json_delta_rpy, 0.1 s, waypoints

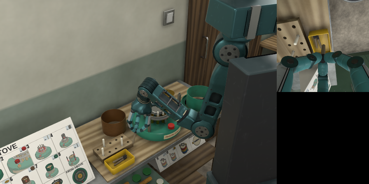R 286 280 186, -12 29 -95, -95 26 19, 5, tips 0 -11 152, 10 6 151, -9 5 151. Base. Camera -668 501 1008, 82 -20 -54, -26 -97 -3

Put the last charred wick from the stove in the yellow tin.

{"arm": {"position": {"x": -22.5, "y": 44.9, "z": -24.7}, "rotation": {"roll": 6.5, "pitch": 1.8, "yaw": 2.6}, "grip": 0.00, "thumb": {"thumb_x": 0.0, "thumb_y": 5.9, "thumb_z": -3.6}, "index": {"index_x": -7.7, "index_y": -4.3, "index_z": -4.9}, "middle": {"middle_x": 8.7, "middle_y": -5.3, "middle_z": -5.0}}, "base": {"forward": 0.3, "left": 0.0, "turn_left": -0.1}}
